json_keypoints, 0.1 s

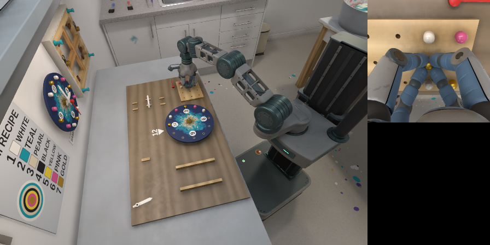R 335 -534 42, 0 -1 -100, -89 -46 0, 11, tips 0 -14 158, 14 0 157, 0 16 157, -16 0 157. Base. Camera 786 300 839, -27 -57 -77, -87 50 -6
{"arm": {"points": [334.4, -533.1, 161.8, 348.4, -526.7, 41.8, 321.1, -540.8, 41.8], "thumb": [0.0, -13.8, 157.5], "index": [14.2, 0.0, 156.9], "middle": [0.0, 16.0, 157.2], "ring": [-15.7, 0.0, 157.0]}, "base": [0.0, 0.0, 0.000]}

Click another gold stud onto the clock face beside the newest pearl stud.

{"arm": {"points": [334.0, -532.7, 166.7, 342.9, -528.6, 46.7, 325.1, -537.7, 46.7], "thumb": [0.0, -8.4, 155.0], "index": [8.9, 0.0, 154.0], "middle": [0.0, 9.0, 153.7], "ring": [-8.8, 0.0, 153.6]}}
